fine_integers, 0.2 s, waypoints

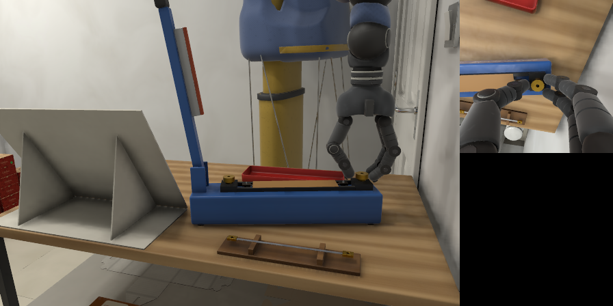R 495 -858 110, 0 0 -100, 90 44 0, 26, tips 0 -25 177, 15 23 178, -15 23 178. Base. Camera 693 -1597 356, -57 78 -27, 81 58 -4
49496,-85830,10989,16653,26625,-11,2553,0,-2468,17654,1517,2326,17833,-1517,2343,17764,0,0,0

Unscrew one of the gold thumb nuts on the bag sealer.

49469,-85739,10994,21776,22652,-16,2559,0,-2480,17651,1517,2305,17828,-1517,2353,17758,-3,1,2
